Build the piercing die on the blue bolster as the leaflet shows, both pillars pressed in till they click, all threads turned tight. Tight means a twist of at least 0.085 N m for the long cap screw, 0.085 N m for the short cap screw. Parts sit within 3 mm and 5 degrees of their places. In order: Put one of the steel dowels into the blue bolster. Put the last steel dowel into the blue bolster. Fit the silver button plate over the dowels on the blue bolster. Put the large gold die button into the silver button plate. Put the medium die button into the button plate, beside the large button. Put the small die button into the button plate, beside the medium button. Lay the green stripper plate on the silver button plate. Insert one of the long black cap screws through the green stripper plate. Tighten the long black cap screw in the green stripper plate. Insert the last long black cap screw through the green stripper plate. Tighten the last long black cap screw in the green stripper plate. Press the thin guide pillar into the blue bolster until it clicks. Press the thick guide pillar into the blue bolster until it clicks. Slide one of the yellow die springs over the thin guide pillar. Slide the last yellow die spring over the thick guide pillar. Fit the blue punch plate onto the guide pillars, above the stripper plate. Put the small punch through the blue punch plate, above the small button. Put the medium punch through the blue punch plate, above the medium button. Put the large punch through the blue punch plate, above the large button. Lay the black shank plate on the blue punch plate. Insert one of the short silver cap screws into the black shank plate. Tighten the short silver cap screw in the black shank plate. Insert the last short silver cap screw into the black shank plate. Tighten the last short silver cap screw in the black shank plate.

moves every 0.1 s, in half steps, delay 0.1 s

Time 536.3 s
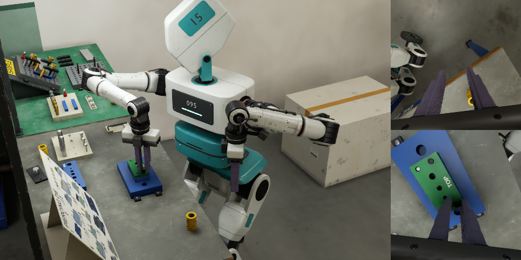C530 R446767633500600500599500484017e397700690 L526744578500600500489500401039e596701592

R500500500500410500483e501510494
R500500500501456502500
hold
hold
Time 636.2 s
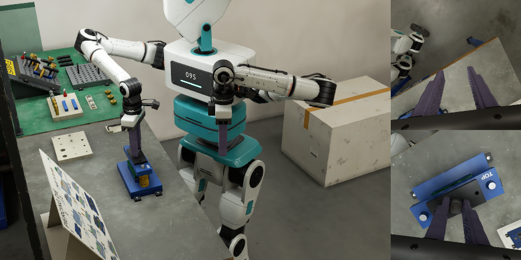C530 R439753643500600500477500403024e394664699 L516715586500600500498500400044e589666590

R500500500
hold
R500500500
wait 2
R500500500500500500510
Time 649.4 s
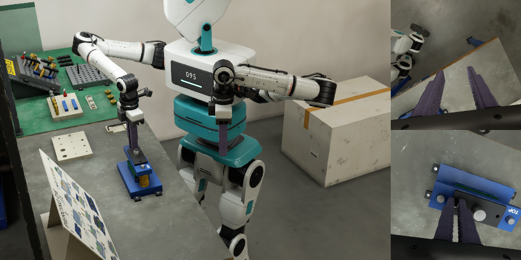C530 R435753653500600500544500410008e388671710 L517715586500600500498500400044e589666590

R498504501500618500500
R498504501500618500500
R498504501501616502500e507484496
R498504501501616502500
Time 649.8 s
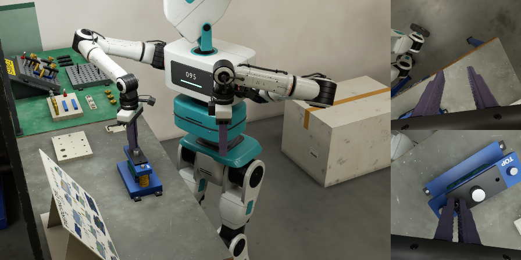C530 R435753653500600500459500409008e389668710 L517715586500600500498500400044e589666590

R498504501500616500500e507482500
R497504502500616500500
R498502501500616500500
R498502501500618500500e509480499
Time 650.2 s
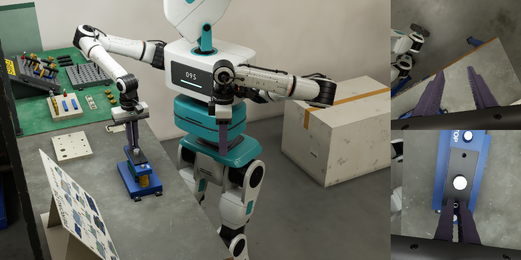C530 R435753653500600500404500472008e391664710 L517715586500600500498500400044e589666590

R498502501500616500500
R498502501500614500500
R499502503501616502500e511478495
R499502503503616501500
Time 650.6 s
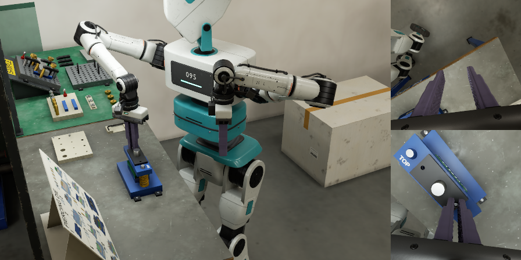C530 R435754653500600499417500555008e392660710 L517715586500600500498500400044e589666590

R499502503502616499500e515476497
R498502501500614500500
R498502501501614502500
R498502501501616502500
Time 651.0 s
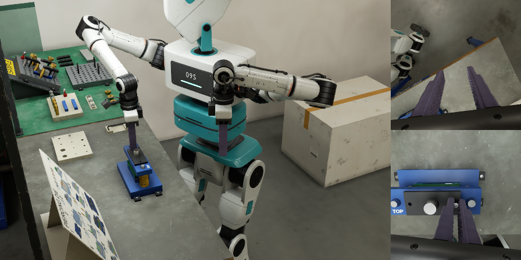C530 R435754653500600500488500599008e395655709 L517715586500600500498500400044e589666590

R500502500501608502500e519472492
R500502500500566500500
R500502500500524500500
hold
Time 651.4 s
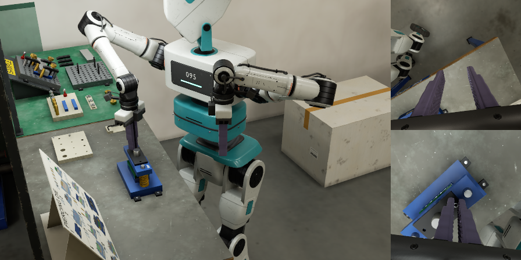C530 R435754653500600500549500587008e398650708 L517715586500600500498500400044e589666590

hold
R500500500500498500510
R500500500500498500509
hold
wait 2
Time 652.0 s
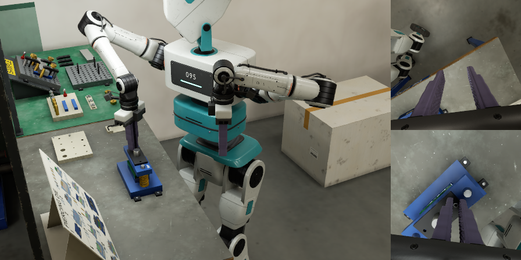C530 R435754653500600500549500587018e399650708 L516715586500600500498500400044e589666590

hold
R500500500500492500500
R500500500500452500500
R500500500500408500500
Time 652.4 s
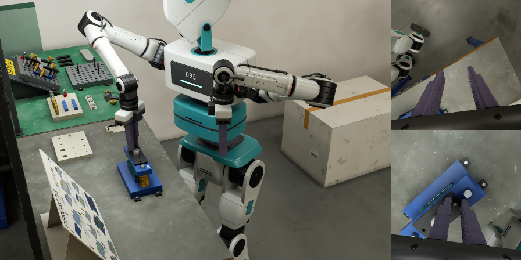C530 R435754653500600500543500590018e398650708 L517715586500600500498500400044e589666590

R500502500500388500500
R499500498500384500500e485522503
R500500500500384500500
R500500500500384500500
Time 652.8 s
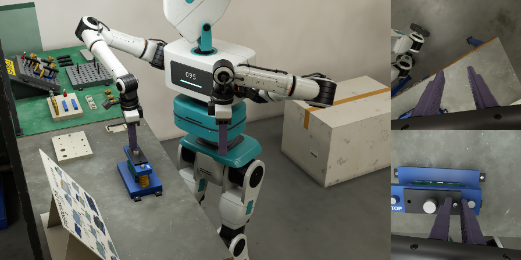C530 R435754653500600500462500592017e395656709 L516715586500600500498500400044e589666590

R500500500500384500500e489520502
R500500500500384500500
R500500500500384500500
R500500500501384497500e493520500
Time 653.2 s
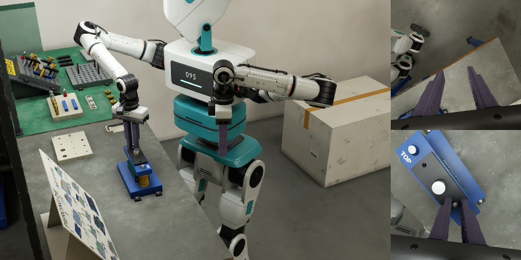C530 R435754653499600500405500530017e392660709 L517715586500600500498500400044e589666590

R500500500502384499500
R500500500500384500500
R500500500499384498500e492516506
R500500500499384498500
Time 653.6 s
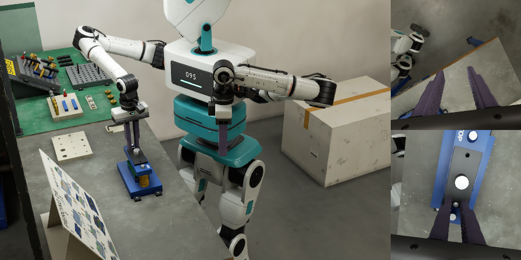C530 R435754653500600500416500446017e390665709 L517715586500600500498500400044e589666590

R500500500500384500500
R500502500500384500500e496514498
R502500499500384500500
R500500500500384500500
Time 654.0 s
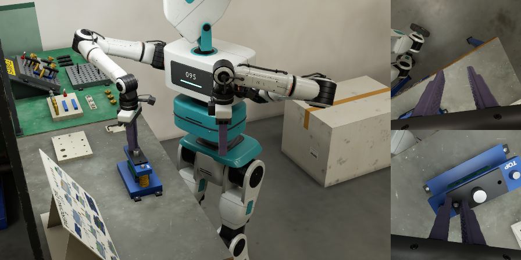C530 R435754653500600500488500401017e389668710 L516715586500600500498500400044e589666590

R500500500500384500500e496514501
R500500500500384500500
R500500500500384500500
R500502500500384500500e497510499
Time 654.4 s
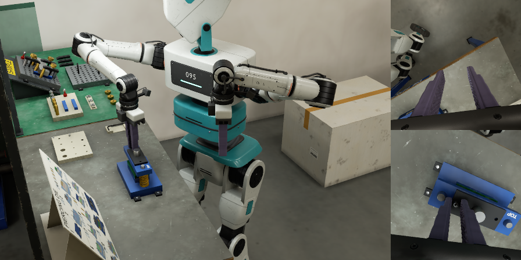C530 R435753653500600500568500427017e388671710 L517715586500600500498500400044e589666590

R500500500500384500500
R500500500500384500500
R500500500500384500500e499510498
R499500498500392500483
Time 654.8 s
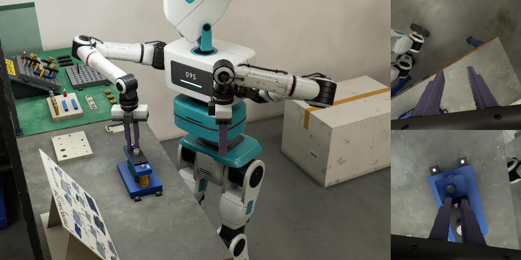C530 R435754653500600500600500506017e387674710 L516715586500600500498500400044e589666590

R500500500500432500500
R500500500500476500500
hold
hold
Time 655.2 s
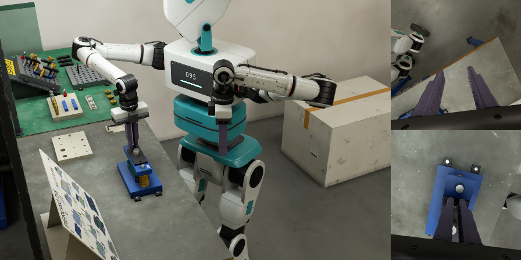C530 R435754653500600500589500545009e387676710 L516715586500600500498500400044e589666590

R500500500500500500500
R500500500500508500500
R500500500500548500500
R500500500501592502500e503486498
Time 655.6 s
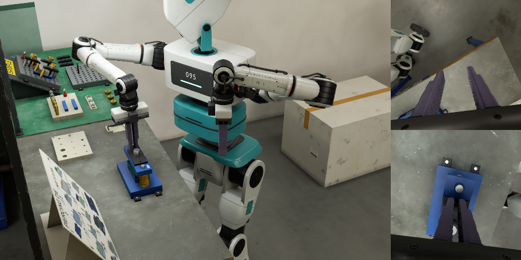C530 R435754653500600500592500539009e387676710 L516715586500600500498500400044e589666590

R500500500501612502500
R500500500500616500500
R500500500500616500500e503488501
R498500501500616500500
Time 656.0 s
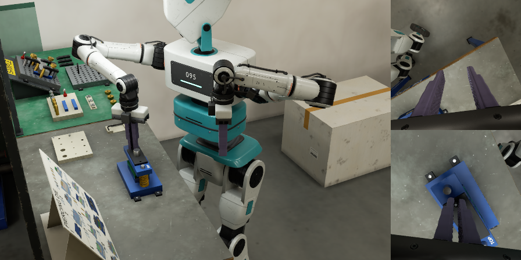C530 R435754653500600500591500458009e388674710 L516715586500600500498500400044e589666590

R498500501500616500500e506482501
R498500501501616502500
R498500501501616502500
R498500501500616500500
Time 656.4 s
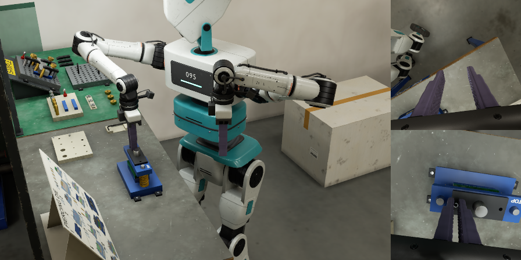C530 R435754653500600500526500404009e388670710 L517715586500600500498500400044e589666590

R498500501500616500500e507482500
R498500501501616502500
R498500501501616502500
R498500501500616500500e508484497
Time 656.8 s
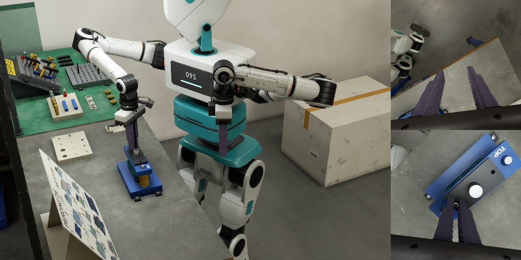C530 R435754653500600500443500418009e390667710 L517715586500600500498500400044e589666590

R498500501500616500500
R498500501501618502500
R498500501501618502500e509480496
R498500501500616500500
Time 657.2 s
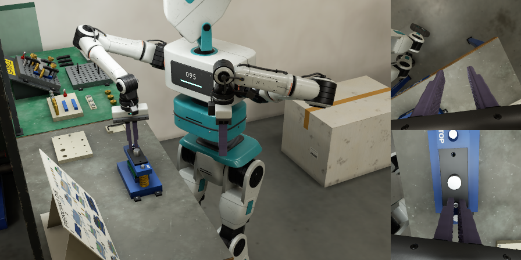C530 R435754653500600500400500492009e391664710 L517715586500600500498500400044e589666590

R498500501500616500500e512480497
R498500501501616502500
R498500501501616502500
R498500501501616502500e513472498
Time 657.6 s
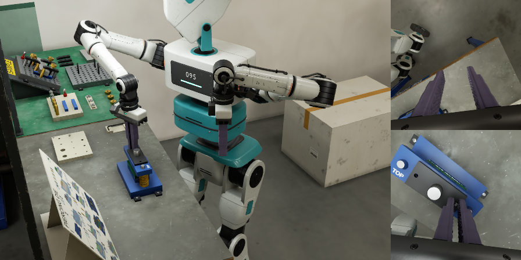C530 R435754653500600500430500572009e393660709 L517715586500600500498500400044e589666590

R498500501500616500500
R498500501501616502500
R498500501501616502500
R498500501500608500500e520474494
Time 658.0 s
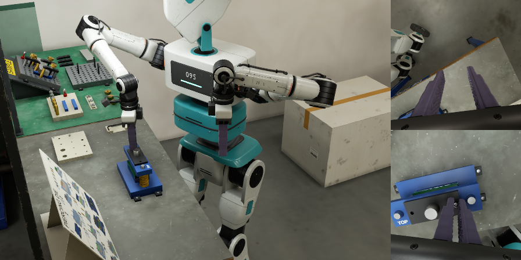C530 R435754653500600500510500599009e396655709 L517715586500600500498500400044e589666590

R498500501500568500500
hold
hold
hold
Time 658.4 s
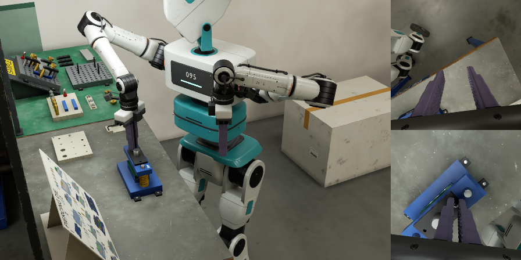C530 R435754653500600500549500587009e398651709 L517715586500600500498500400044e589666590

R498500501501500502510
R498500501501500502508
hold
R498500501500498500500
hold
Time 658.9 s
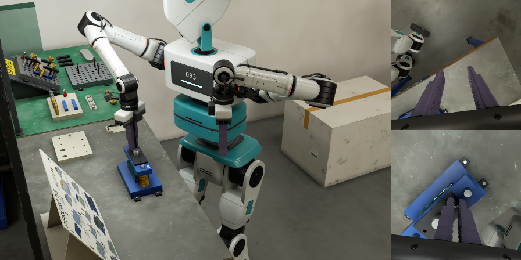C530 R435754653500600500550500587009e398651708 L517715586500600500498500400044e589666590

hold
R502500499500472500500
R502500499500426500500
R500500500500396500500
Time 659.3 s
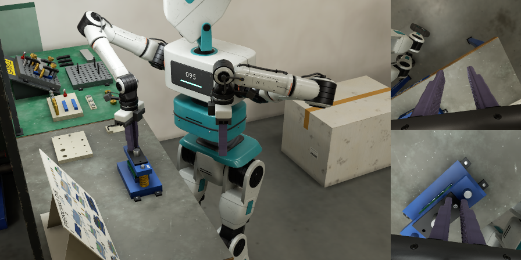C530 R435754653500600500542500591017e398651708 L517715586500600500498500400044e589666590

R500500500500386500500
R500500500500384500500e488520501
R500500500500384500500
R500500500500384500500
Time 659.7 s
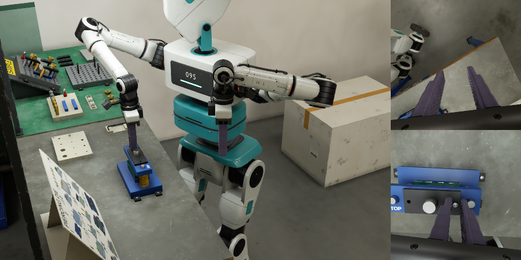C530 R435754653500600500462500593017e394657709 L516715586500600500498500400044e589666590

R500502500500384500500
R499500498500384500500e493518500
R500500500500384500500
R500500500500384500500
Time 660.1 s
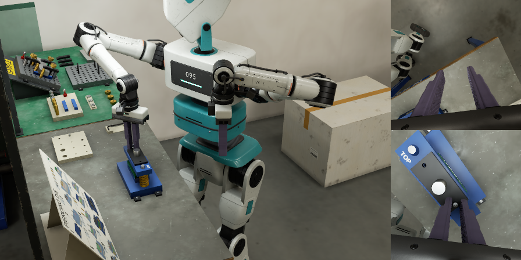C530 R435754653500600500405500530017e392661709 L516715586500600500498500400044e589666590

R500500500502384499500e493516500
R500500500502384499500
R500500500499384498500
R500500500499384498500e495514503
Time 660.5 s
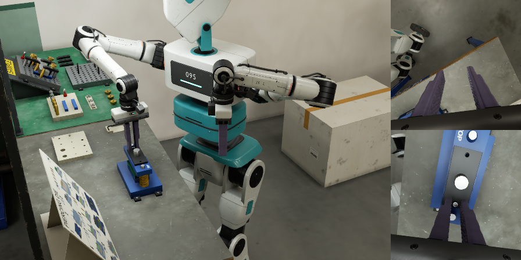C530 R435754653500600500416500446017e390665709 L516715586500600500498500400044e589666590

R500500500500384500500
R502500499500384500500
R500500500500384500500e496512501
R500500500500384500500
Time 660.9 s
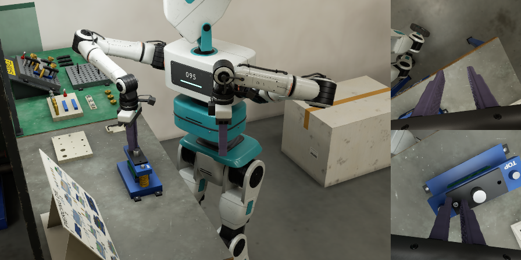C530 R435754653500600500488500401017e389669710 L517715586500600500498500400044e589666590

R500500500500384500500
R500502500500384500500
R500500500500384500500e499508498
R500500500500384500500
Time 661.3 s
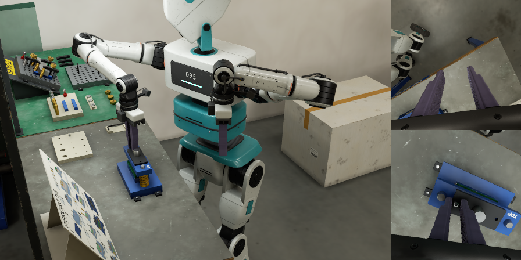C530 R435754653500600500568500427017e388673710 L516715586500600500498500400044e589666590

R500500500500384500500
R500500500500384500500e499510498
R500500500500384500500
R500500500500410500483
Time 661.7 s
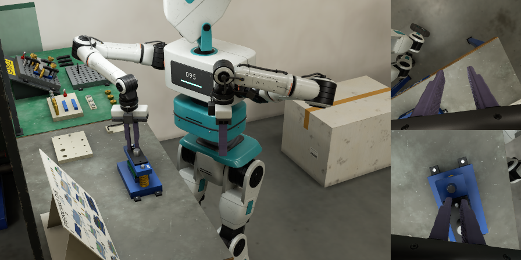C530 R435754653500600500600500506017e387675710 L516715586500600500498500400044e589666590

R500500500500456500500
hold
R500500500
hold
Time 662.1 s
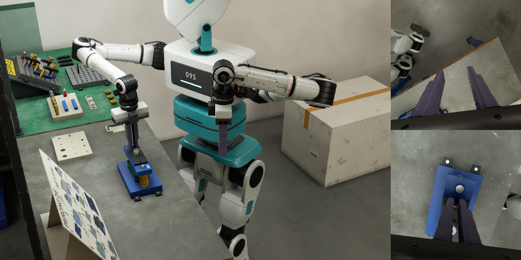C530 R435754653500600500589500546009e387676710 L516715586500600500498500400044e589666590

hold
R500500500500526500500
R500500500501572502500e502488499
R500500500501604502500
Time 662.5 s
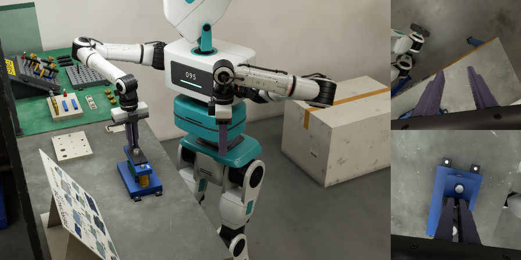C530 R435754653501600500592499539008e387676710 L516715586500600500498500400044e589666590

R500500500500614500500
R500500500500616500500e504486499
R499500498501616502500
R497500499501616502500
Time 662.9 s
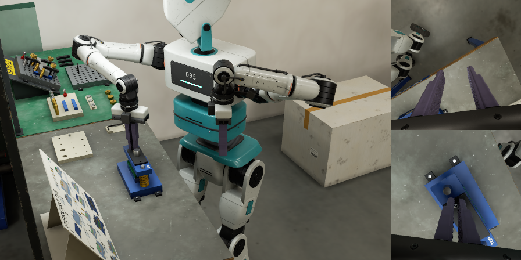C530 R435754653500600500591500458008e388673710 L516715586500600500498500400044e589666590

R497500499498618501500e504486502
R498500501498618501500
R498500501500616500500
R498500501500616500500e506482501
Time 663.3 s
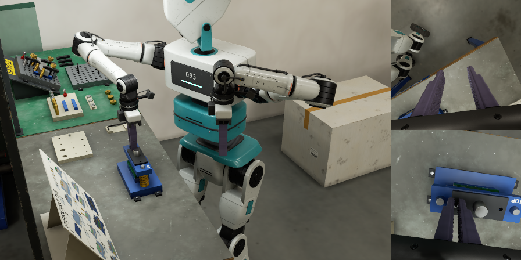C530 R435754653500600500526500403008e388670710 L517715586500600500498500400044e589666590

R498500501501616502500
R498500501501616502500
R498500501500616500500e507484500
R498500501500616500500
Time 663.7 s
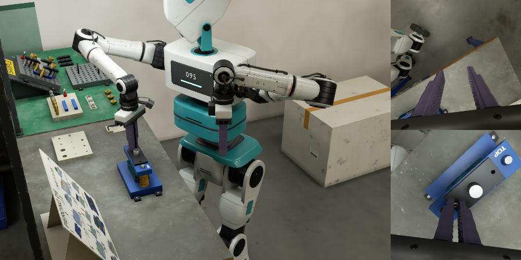C530 R435754653500600500442500418008e389667710 L517715586500600500498500400044e589666590

R498500501501616502500
R498500501501616502500e508480497
R498500501501616502500
R498500501501616502500
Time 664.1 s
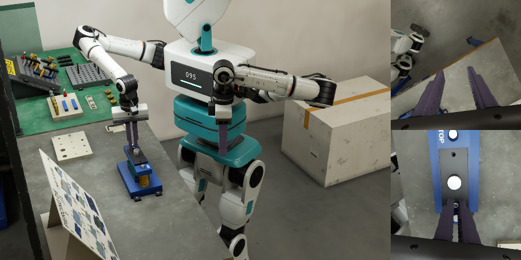C530 R435754653500600500400500492008e391664710 L516715586500600500498500400044e589666590

R498500501501616502500e511478498
R498500501501616502500
R498500501501616502500
R498500501501616502500e514474495
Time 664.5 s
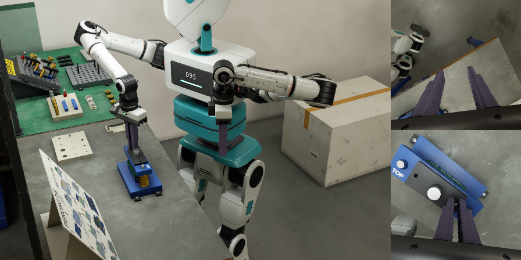C530 R435754653500600500430500571008e393660709 L517715586500600500498500400044e589666590

R498500501501616502500
R498500501501616502500
R498500501501616502500e518472495
R500500500500590500500
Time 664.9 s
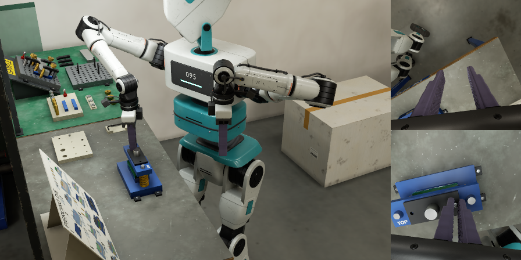C530 R435754653500600500510500599008e396655709 L517715586500600500498500400044e589666590

R500500500500544500500
hold
hold
R498500501500500500510
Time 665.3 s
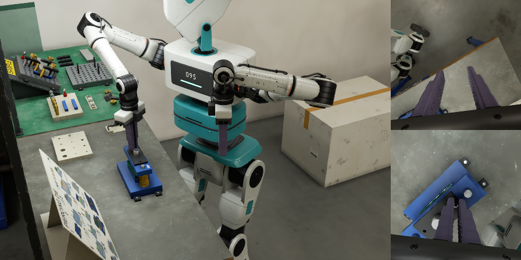C530 R435754653500600500549500587008e398652708 L516715586500600500498500400044e589666590

R498500501500500500509
hold
R500500500
R502500499500492500500
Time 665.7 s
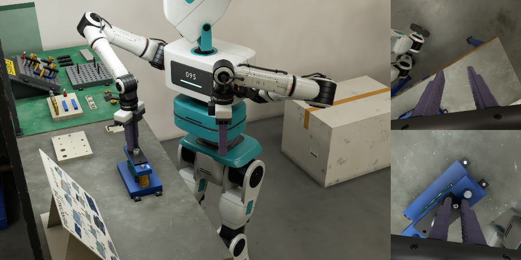C530 R435754653500600500549500587018e397652709 L516715586500600500498500400044e589666590

R502500499500450500500
R500500500500408500500
R500500500500388500500
R500500500500384500500e488520501
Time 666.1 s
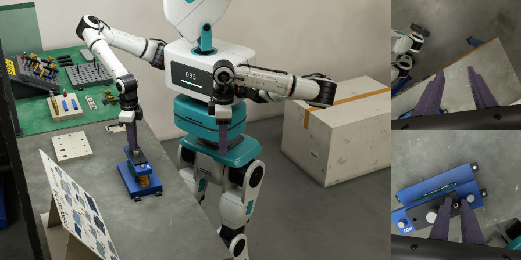C530 R435754653500600500505500600017e396654709 L516715586500600500498500400044e589666590

R500500500500384500500
R500500500500384500500
R500502500500384500500
R499500498500384500500e491518501
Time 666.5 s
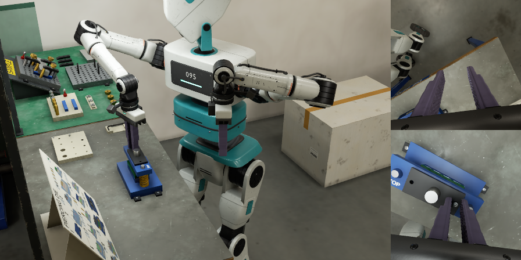C530 R435754653500600500426500568017e393659709 L516715586500600500498500400044e589666590

R500500500500384500500
R500500500499384498500
R500500500499384498500e494518502
R500500500500384500500
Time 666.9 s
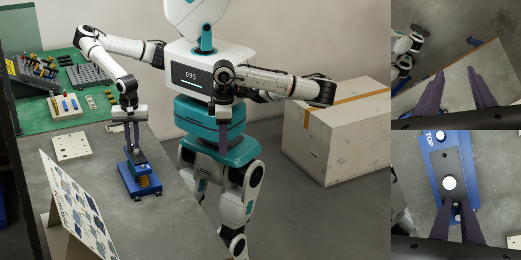C530 R435754653500600500401500487017e391664710 L517715586500600500498500400044e589666590

R500500500500384500500
R500500500500384500500e496514501
R500500500500384500500
R502500499500384500500
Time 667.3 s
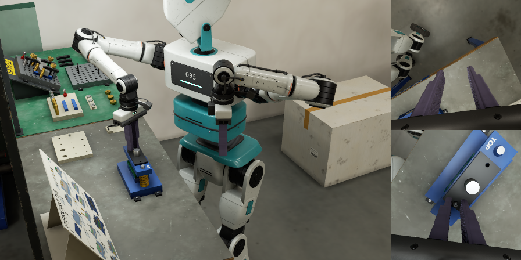C530 R435754653500600500447500415017e389667710 L516715586500600500498500400044e589666590

R500502500502384499500e494512502
R498500501502384499500
R500500500500384500500
R500500500500384500500e497510499
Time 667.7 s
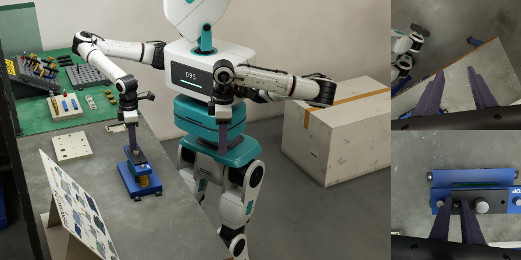C530 R435754653500600500531500405017e388670710 L516715586500600500498500400044e589666590

R500500500500384500500
R500500500500384500500
R500500500500384500500e497510499
R500500500500384500500
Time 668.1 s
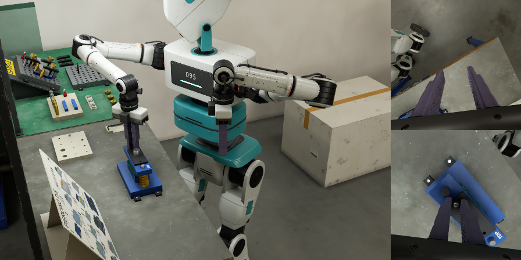C530 R435754653500600500593500463017e388674710 L516715586500600500498500400044e589666590

R500500500500384500500
R500500500500392500483e499508498
R500500500500432500500
R500500500500476500500
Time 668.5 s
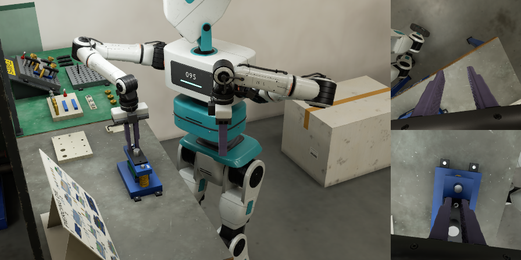C530 R435754653500600500591500541017e387676710 L516715586500600500498500400044e589666590

R500500500500496500500
hold
hold
R500500500500508500500
R500500500500550500500
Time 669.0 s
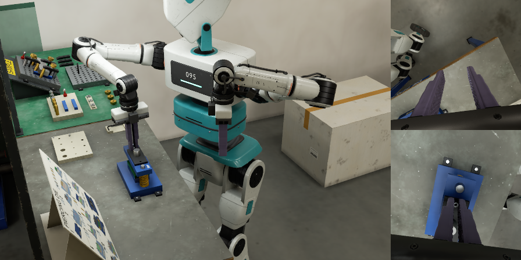C530 R435754653500600500589500546009e387676710 L517715586500600500498500400044e589666590

R500500500500592500500e503488501
R500500500501612502500
R500500500501616502500
R500500500500616500500e503488501
